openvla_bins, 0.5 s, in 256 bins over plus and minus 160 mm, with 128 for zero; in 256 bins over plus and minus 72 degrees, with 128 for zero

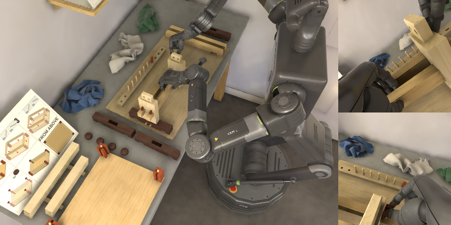R 27 -273 1435, -15 82 55, -83 -40 38, 0, tips 16 39 125, 16 56 126, 7 45 63, -10 43 56, -22 42 51. L 3 -123 1391, -15 48 86, 86 50 -12, 15, tips 15 -32 124, 21 -61 125, 4 -62 125, -12 -62 121, -27 -57 108. Base. Camera 1223, -3 -55 -83

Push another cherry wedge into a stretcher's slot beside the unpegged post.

130 135 132 137 127 128 1 128 128 128 128 128 128 128 128 128 128 128 128 128 128 128 128 128 128 128 128 128 0 128 128 128 128 128 128 128 128 128 128 128 128 128 128 128 128 128 128
